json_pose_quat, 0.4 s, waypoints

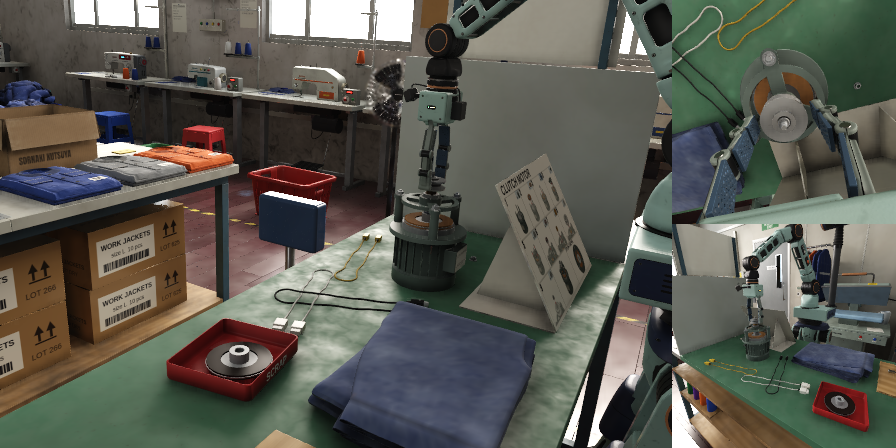R 508 -109 237, 0 0 -100, -1 -100 0, 71. Base. Camera 64 1067 520, 48 -82 -31, -86 -51 5
{"arm": {"position": [0.508, -0.109, 0.237], "rotation": [0.000, 1.000, -0.005, 0.001], "gripper": 0.071}, "base": [0.000, 0.000, 0.000]}

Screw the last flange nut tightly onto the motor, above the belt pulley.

{"arm": {"position": [0.507, -0.110, 0.273], "rotation": [0.000, 1.000, 0.017, 0.000]}}
